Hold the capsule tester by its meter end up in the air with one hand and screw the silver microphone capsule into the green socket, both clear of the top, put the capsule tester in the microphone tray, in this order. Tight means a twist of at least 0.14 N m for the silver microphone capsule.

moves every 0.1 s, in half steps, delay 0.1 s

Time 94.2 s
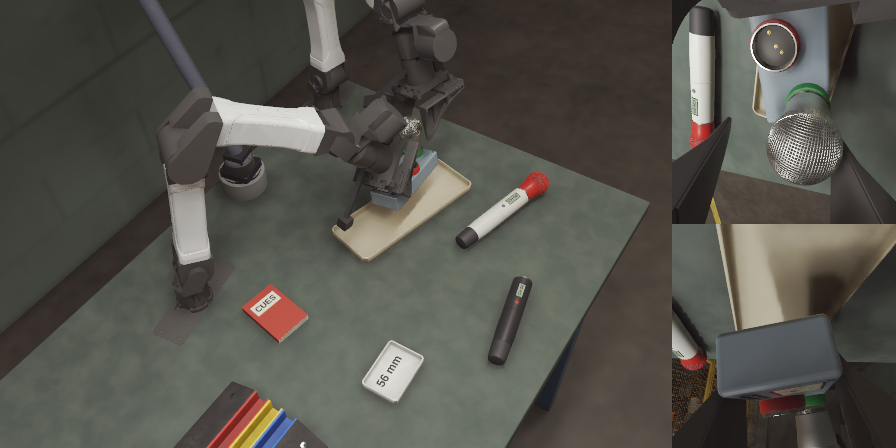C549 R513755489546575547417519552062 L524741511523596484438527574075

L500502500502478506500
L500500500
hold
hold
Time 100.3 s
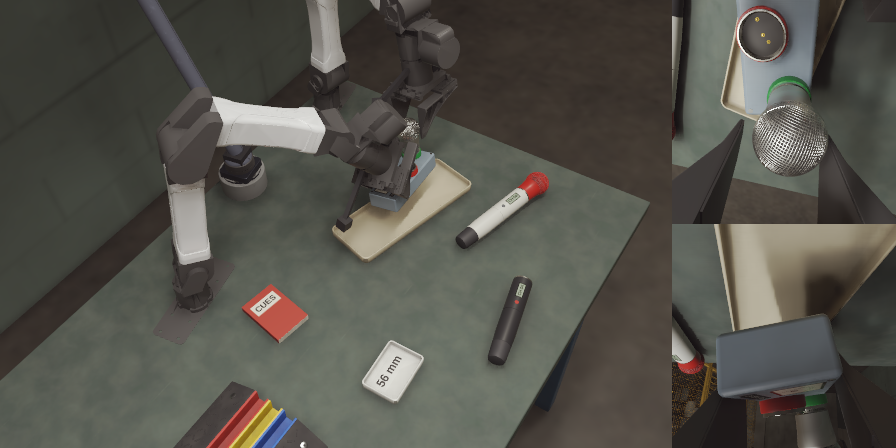C549 R513756489545576546416518552062 L521742513514598490433517572048

L503498498511586492500
L500498497514612489500
L500500500518622487495
L497500502519624488500
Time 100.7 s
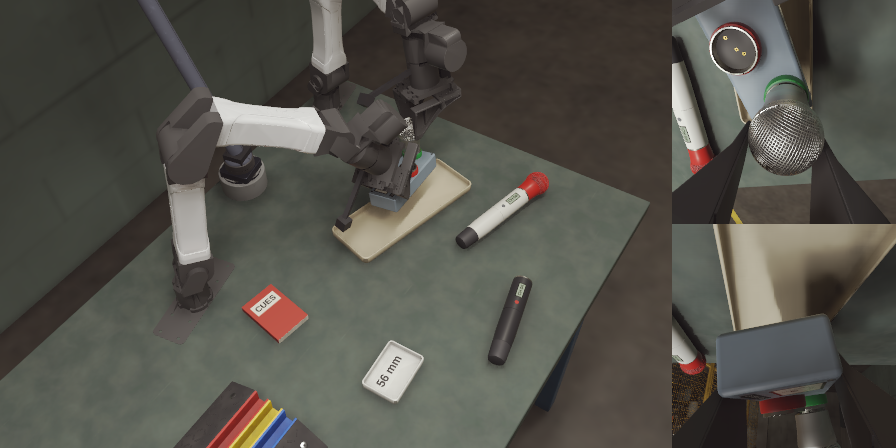C549 R513756489545576546416518552062 L522741513515598489490513599047

L495502504520624487500
L494502505522622489500
L492502506521610492500
L492502509520588493517
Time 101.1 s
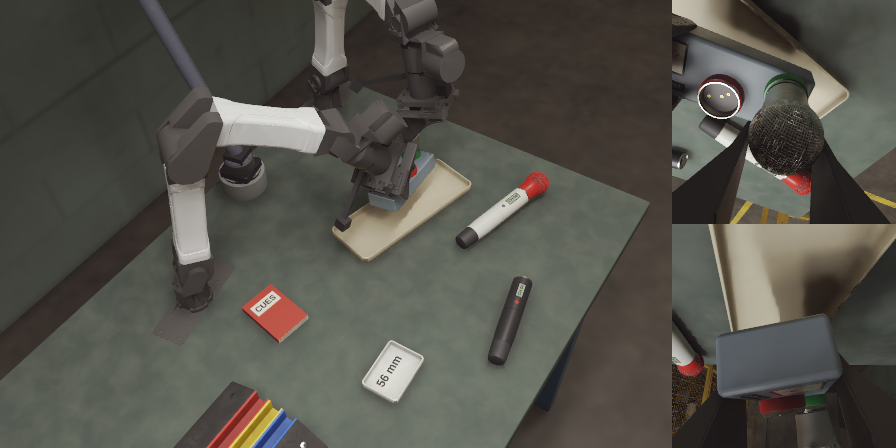C549 R512756489544577547416517551062 L522741512515598487563501578047

L493504510510528500500
L494504512502462506500
L494504509494414512500
L498502507488390514500
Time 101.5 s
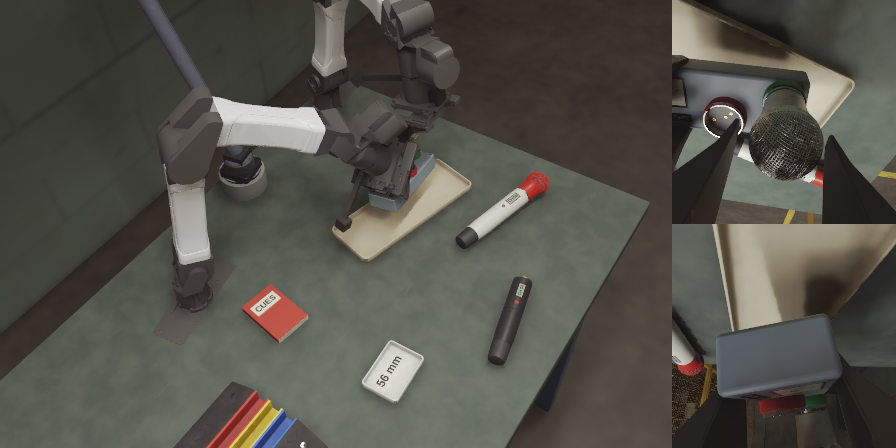C549 R512756489544577546416518551062 L522742512515598488563500578064

L496500505484380515500
L498500504482376513500
L498500501482378513500
L500500500482378513500
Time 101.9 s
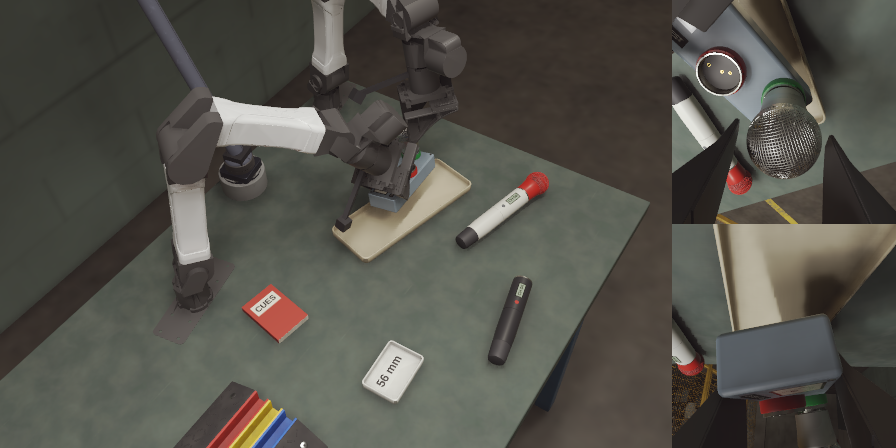C549 R512756489544577546416518551062 L521742513515598490481513597064

L502500499484388512500
L503500500487410510480
L500500500495472504500
L500500500505536496500
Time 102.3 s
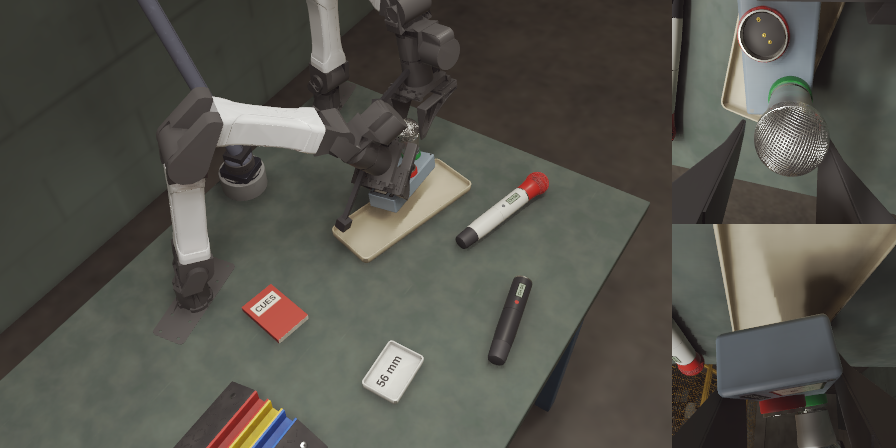C549 R512756489545577546416518552062 L521742513514599490433516573047

L502498496510586490500
L500498497513610488500
L500498500516620488496
L498500501519622488500
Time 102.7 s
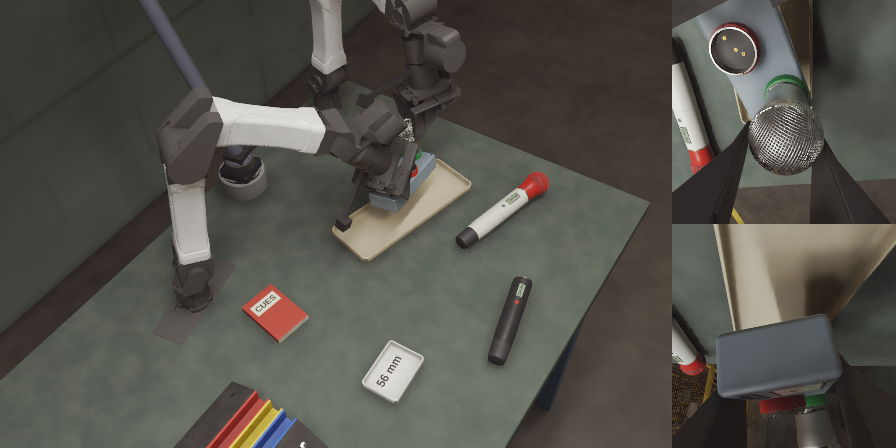C549 R512756489545577546416518552062 L522742513516598489490513599047

L495500504520624490500
L494502505522622489500
L493502508520612490500
L493502510520594493500
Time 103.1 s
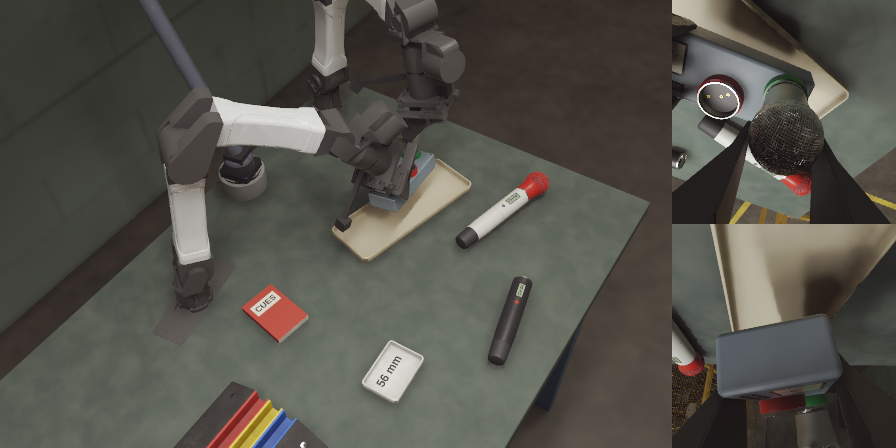C549 R512756489544577547416517551062 L522741512516598487556502583047

L492502513515560496500
hold
L494504512
hold
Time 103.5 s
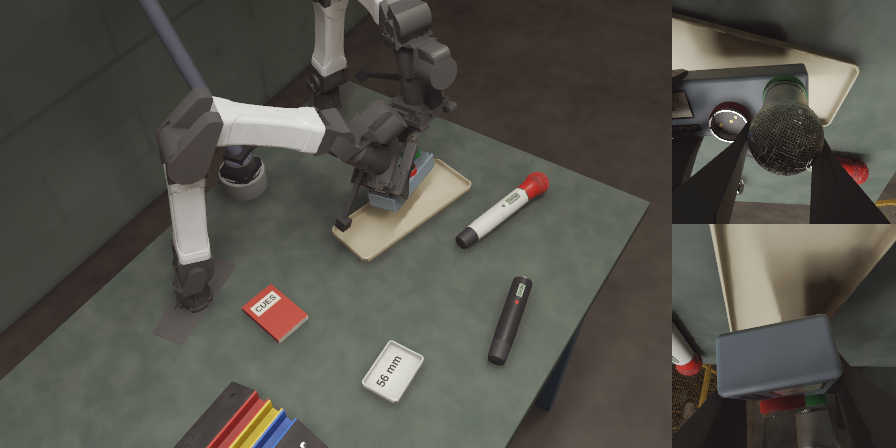C549 R512756489544577547416518551062 L522741512515598486581496559047

L495502514507496502517
L495502514504470505500
L497502510496436508500
L500504503488406511500
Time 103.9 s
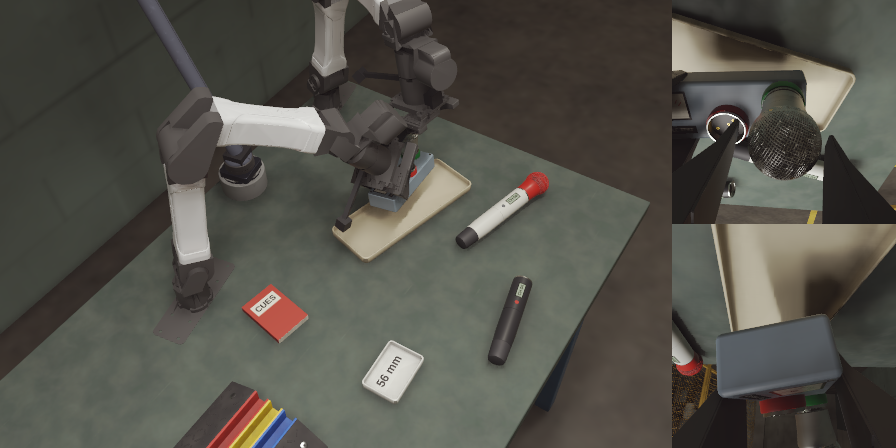C549 R512756489544577546416518551062 L522742513514598488574497568064

L500502503487388512500
L500500500484380512500
L500500500482378513500
L500500500482378513500
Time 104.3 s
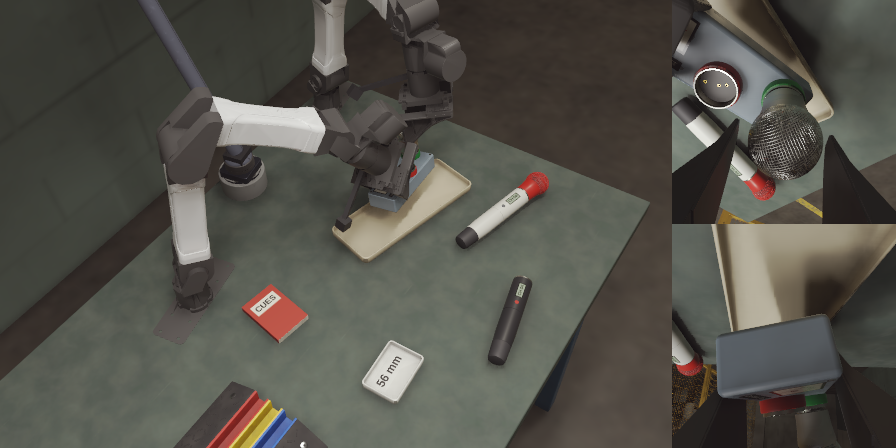C549 R512756489544577546416518551062 L521742513515598490511509599064

L499500498482378513500
L500500497483390510500
L502502499486412508480
L500502500495472504500
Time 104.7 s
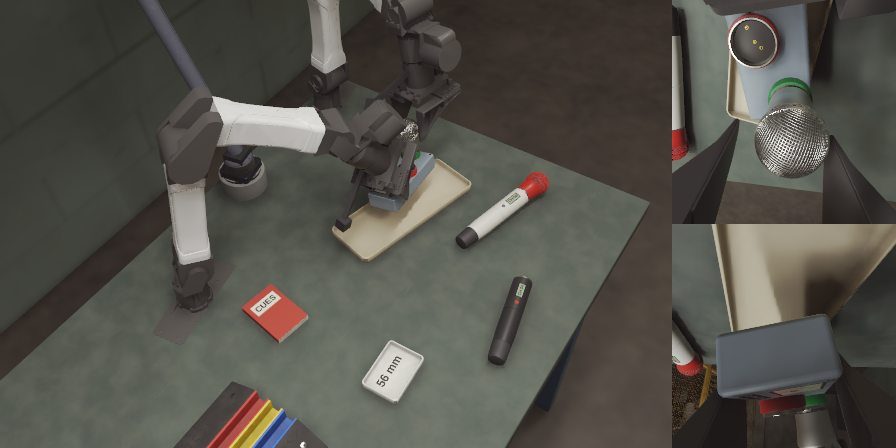C549 R512756489544577546416518551062 L521742513515598490440517578064

L500500500505536496500
L502498496510586490500
L500498497514610489500
L500498500516620488496
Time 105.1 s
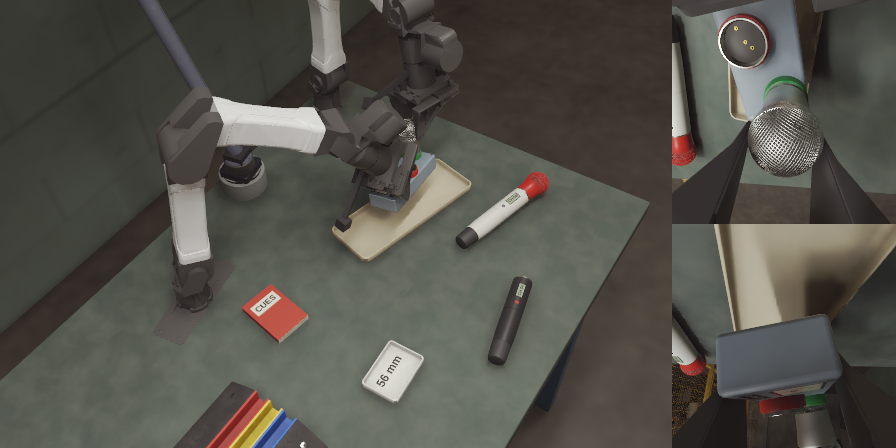C549 R512756489545577546416518552062 L522742513515598490462515591047

L497500500519624488500
L494500502520624490500
L494502502520622490500
L494502505520610490500
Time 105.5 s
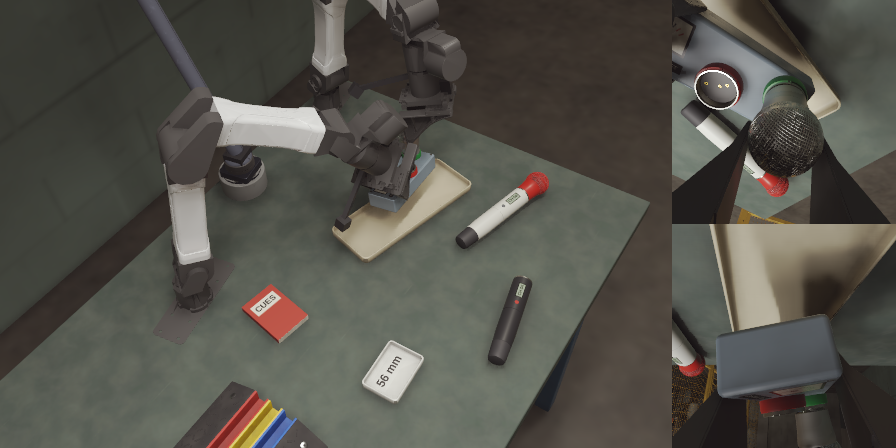C549 R512756489544577546416517552062 L522742512516598488539505592047

L492502506518588494517
L493502508510528500500
L494502509500464507500
L495502504490414510500
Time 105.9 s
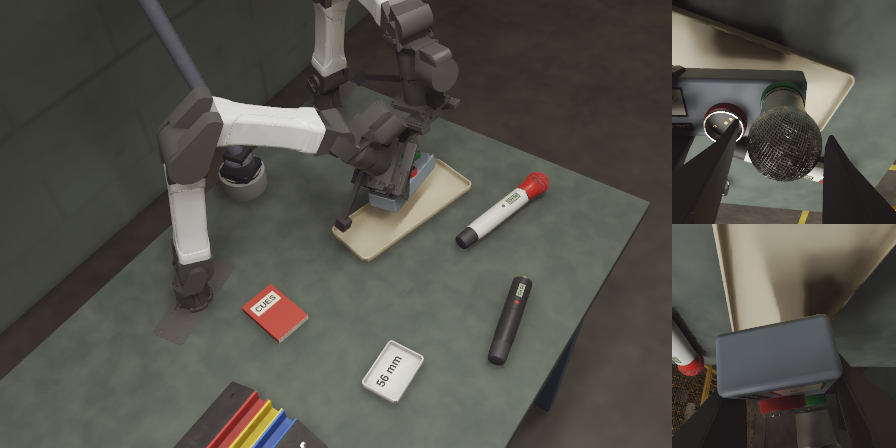C549 R512756489544577546416518551062 L522742512515598489572497569064

L497502502485388514500
L498500501482380513500
L498500501482378513500
L500500500482378513500
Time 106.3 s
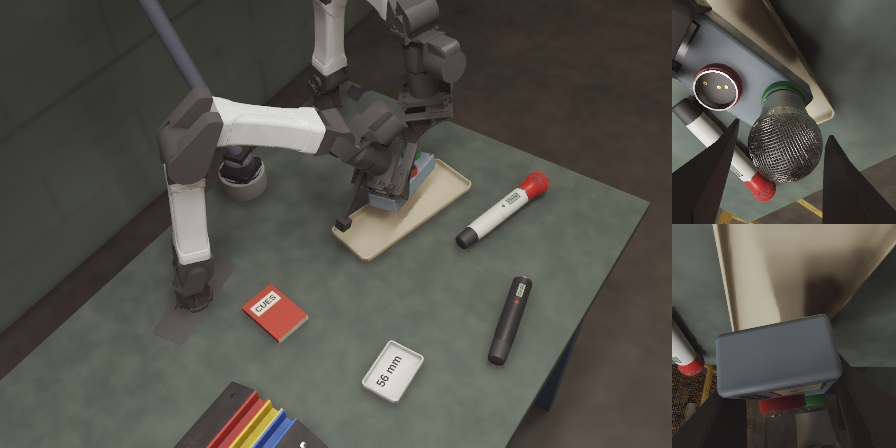C549 R512756489544577546416518551062 L521742513514598490511509599064

L500500500481380512500
L502500499483390510500
L500500500487412510480
L500500500495472504500
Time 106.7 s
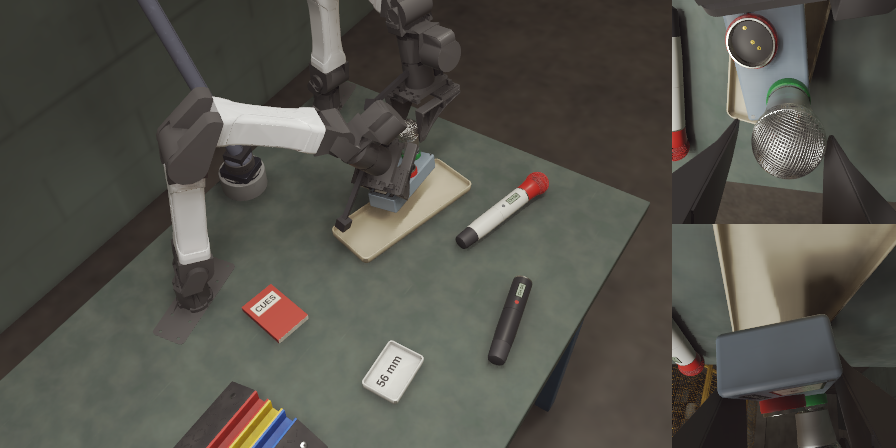C549 R512756489544577546416518551062 L521742513514598490436517575058

L500500500505536496500
L502500496510586490500
L500500497514610489500
L500500500516620488495
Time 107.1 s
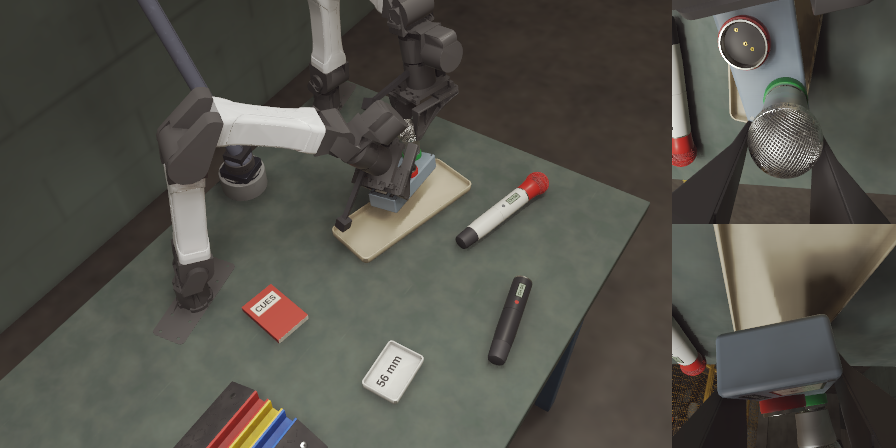C549 R512756489545577546417518552062 L522742513515598489471515595047

L498500501519622488500
L494502502520622490500
L494502505522622489500
L494502505520612490500
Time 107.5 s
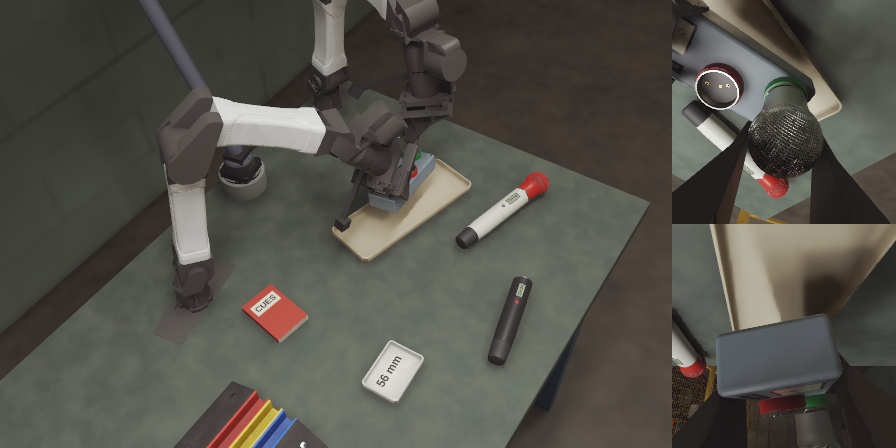C549 R512756489544577546416517552062 L522742512515598487548504588047

L493502508518594491500
L493504508515560496500
hold
L496502511507506500500
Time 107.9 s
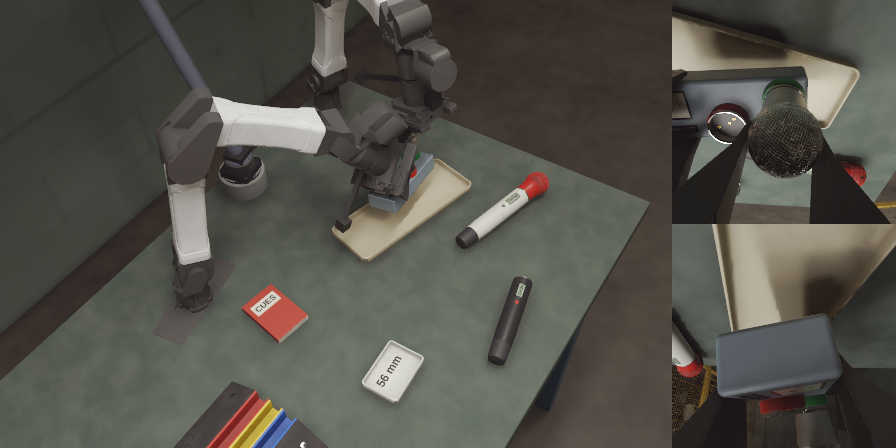C549 R512756489544577546416518551062 L522742511514598487581496559047

hold
hold
L497504510501468504517
L497504510496434508500
L497502510491402512500
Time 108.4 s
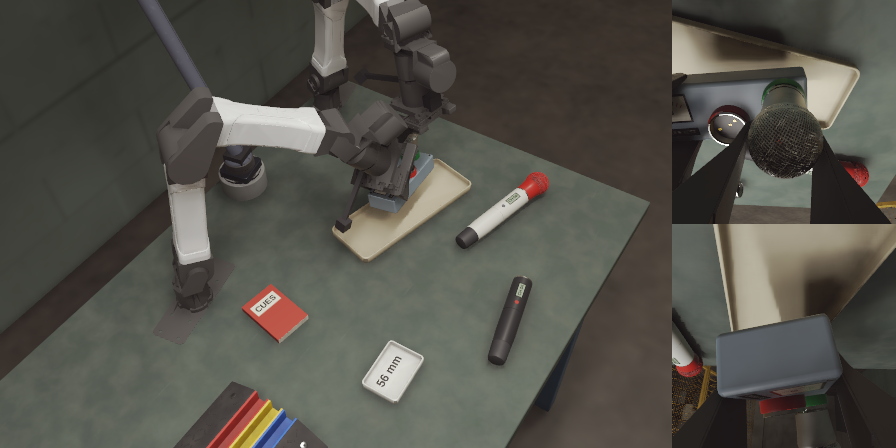C549 R512756489544577546416518551062 L522742512515598487574498567064

L499500508487388512500
L500500507485380514500
L501500504484378515500
L501500502482378513500
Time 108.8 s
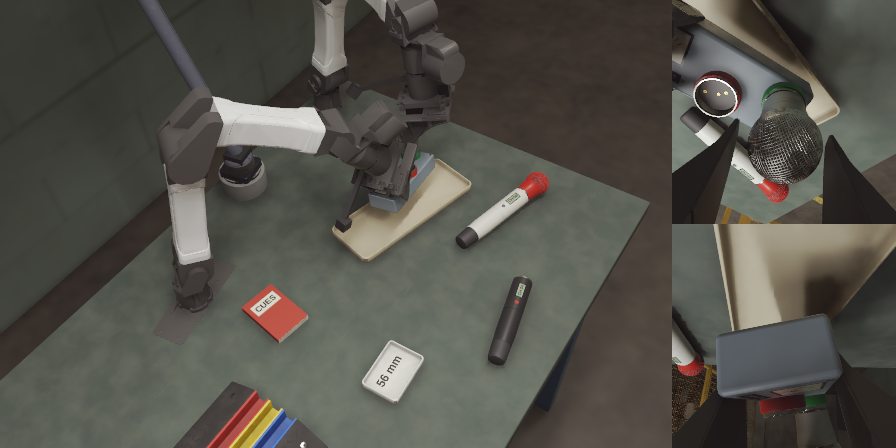C549 R512756489544577546416518551062 L521743513514598489510509599064

L500500500482380513500
L500500500484388512500
L500500500487410510480
L502500499495472504500
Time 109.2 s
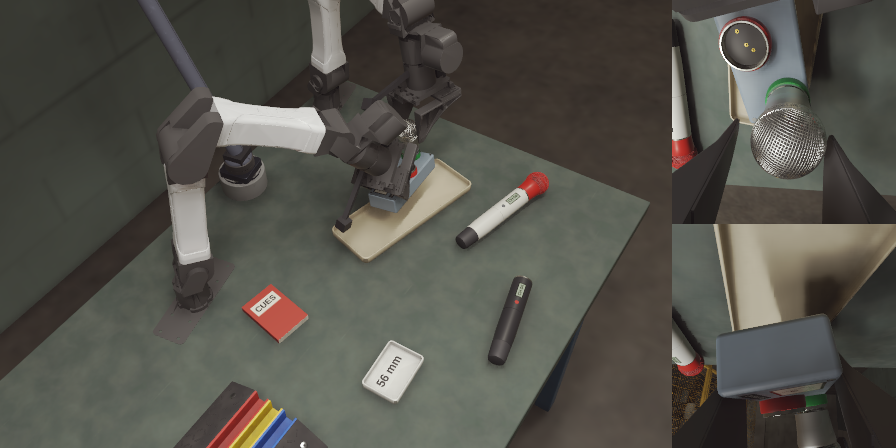C549 R512756489544577546416518551062 L521743513514598490446516583064

L502500499505536496500
L503500498510586490500
L502500499513608488500
L500500500518620487496
